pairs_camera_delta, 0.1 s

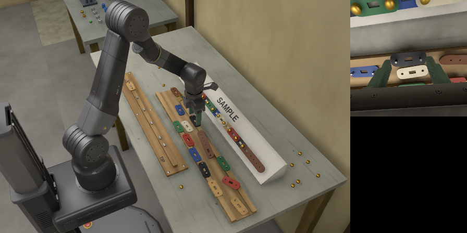R 85 1 1385, 6 71 70, 37 64 -68, 65. Base. Camera 1020, -5 -71 -70

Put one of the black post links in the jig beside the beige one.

position x=+0 y=+6 z=+7 rotation rx=-0.1 ry=-0.6 rz=-0.6 | base forward=+0 left=+0 turn_left=+0.0
